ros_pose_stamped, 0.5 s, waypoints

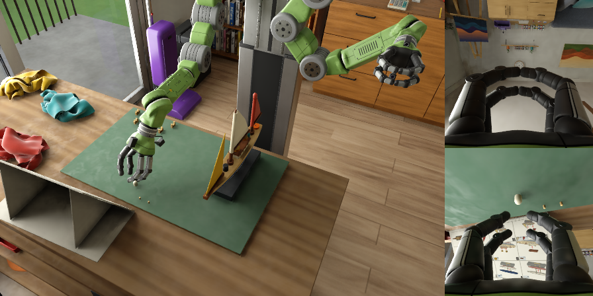R 678 -173 69, 56 -15 -82, 26 97 0, 26, tips 19 -21 146, 18 21 147, -18 21 146, -18 -21 147. L 341 482 440, 100 1 -8, -1 100 0, 0, tips 18 8 130, 18 -5 130, -18 -6 130, -18 7 130. Base. Camera 1239 441 935, -65 -32 -69, -46 89 1
right_pose: {position: {x: 0.6779, y: -0.1731, z: 0.0692}, orientation: {x: 0.124, y: 0.945, z: -0.040, w: 0.300}}
right_gripper: {position: 0.0264}
right_thumb: {thumb_x: 0.0188, thumb_y: -0.0214, thumb_z: 0.1463}
right_index: {index_x: 0.0184, index_y: 0.0210, index_z: 0.1468}
right_middle: {middle_x: -0.0184, middle_y: 0.0209, middle_z: 0.1465}
right_ring: {ring_x: -0.0184, ring_y: -0.0209, ring_z: 0.1466}
left_pose: {position: {x: 0.3415, y: 0.4819, z: 0.4397}, orientation: {x: -0.005, y: 0.735, z: 0.001, w: 0.678}}
left_gripper: {position: 0.0000}
left_thumb: {thumb_x: 0.0182, thumb_y: 0.0083, thumb_z: 0.1301}
left_index: {index_x: 0.0184, index_y: -0.0045, index_z: 0.1303}
left_middle: {middle_x: -0.0184, middle_y: -0.0064, middle_z: 0.1301}
left_ring: {ring_x: -0.0184, ring_y: 0.0066, ring_z: 0.1299}
base: {forward: 0.0000, left: 0.0000, turn_left: 0.000}

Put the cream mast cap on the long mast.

right_pose: {position: {x: 0.6775, y: -0.1726, z: 0.0358}, orientation: {x: 0.123, y: 0.946, z: -0.041, w: 0.296}}
right_gripper: {position: 0.0268}
right_index: {index_x: 0.0184, index_y: 0.0214, index_z: 0.1468}
right_middle: {middle_x: -0.0184, middle_y: 0.0214, middle_z: 0.1464}
right_ring: {ring_x: -0.0184, ring_y: -0.0214, ring_z: 0.1465}
left_pose: {position: {x: 0.3418, y: 0.4819, z: 0.4395}, orientation: {x: -0.005, y: 0.736, z: 0.001, w: 0.677}}
left_gripper: {position: 0.0001}
left_thumb: {thumb_x: 0.0182, thumb_y: 0.0066, thumb_z: 0.1291}
left_index: {index_x: 0.0184, index_y: -0.0024, index_z: 0.1291}
left_middle: {middle_x: -0.0184, middle_y: -0.0041, middle_z: 0.1286}
left_ring: {ring_x: -0.0184, ring_y: 0.0039, ring_z: 0.1291}
